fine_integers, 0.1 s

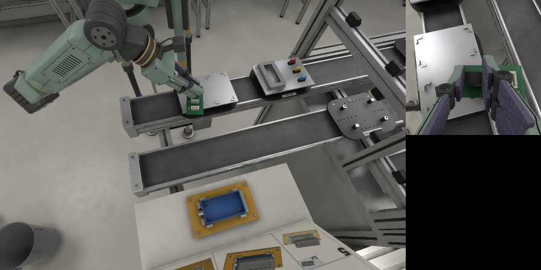R 478 238 115, -8 66 -75, 99 11 -1, 21. Base. Camera 834 279 568, -43 -1 -90, -9 100 4
47777,23849,11540,-16845,-18789,-6234,2082,0,0,0

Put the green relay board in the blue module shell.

52928,26204,10940,-19521,-16636,-7389,978,1,0,0
